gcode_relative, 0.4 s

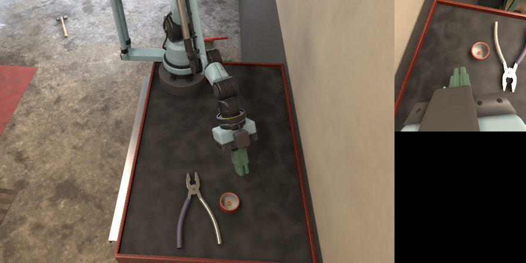R 369 181 50, 51 25 -83, 45 -89 0, 4. Camera 776 87 747, -60 -3 -80, -5 100 0

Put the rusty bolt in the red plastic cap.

G91 G1 X55.2 Y-21.9 Z14.3 A0.1 B-0.6 C-5.5 S0.0
